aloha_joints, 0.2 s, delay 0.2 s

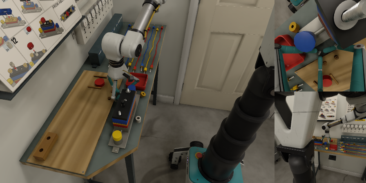R joints 74 25 -110 95 72 -66 50, 539 -48 -19, 0 0 -100, 89 45 0, 23, tips 0 -18 166, 15 8 166, -16 9 167. Torso joints 503. Base. Camera 317 540 663, 16 -68 -72, -98 -21 -3
[1.300, 0.432, -1.912, 1.656, 1.257, -1.154, 0.873, 0.13, 0.000, -0.018, 0.166, 0.015, 0.008, 0.166, -0.016, 0.009, 0.167, 0.503, 0.000, 0.000, 0.000]

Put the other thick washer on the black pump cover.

[1.298, 0.432, -1.913, 1.656, 1.255, -1.153, 0.873, 0.08, 0.000, -0.013, 0.167, 0.011, 0.006, 0.167, -0.012, 0.007, 0.167, 0.503, 0.000, 0.000, 0.000]
